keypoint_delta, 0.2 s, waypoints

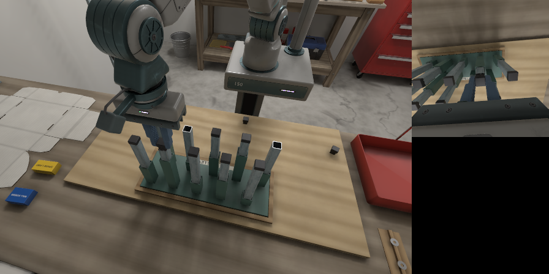R -96 325 255, 0 100 0, -97 0 24, 20. Base. Camera 559, -1 77 63, 100 1 0

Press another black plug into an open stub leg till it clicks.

R500517500481499505519499495 B500500500
